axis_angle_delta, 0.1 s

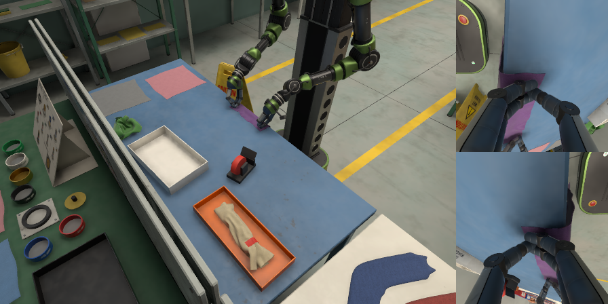R 393 -103 16, 36 35 -87, -93 17 -32, 0, tips 0 -2 142, 12 -3 143, -12 1 145. L 390 106 16, 36 -23 -91, 93 12 34, 0, tips 0 1 142, 12 1 143, -12 -1 145. Base. Camera 1140 888 944, -40 -57 -72, -80 60 -3

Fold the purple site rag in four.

right position: 2.9 -0.3 -0.4; rotation: -1.00 0.09 0.00 2.2; thumb: 0.0 1.5 -0.8; index: 0.0 -0.8 -0.3; middle: 0.0 -1.3 -0.7
left position: 2.6 0.3 -0.3; rotation: -0.22 0.95 0.23 0.2; thumb: 0.0 -1.5 -0.8; index: 0.0 0.9 -0.4; middle: 0.0 1.2 -0.6
base: 0.0 0.0 0.0
